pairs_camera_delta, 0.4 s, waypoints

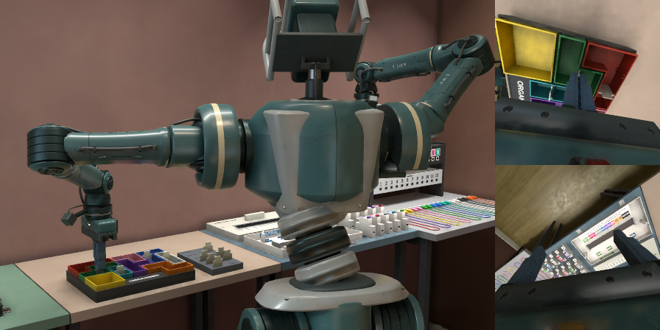R 335 -52 1701, 0 99 15, -97 3 -24, 110. L -367 248 1484, 0 99 15, -60 -12 79, 1. Base. Camera 516, 0 -99 -15

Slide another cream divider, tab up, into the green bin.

R: position x=+0 y=+0 z=+0 | L: position x=+0 y=+0 z=+0 rotation rx=+0.1 ry=-0.1 rz=+0.0 grip=+15 | base forward=+0 left=+0 turn_left=+0.0
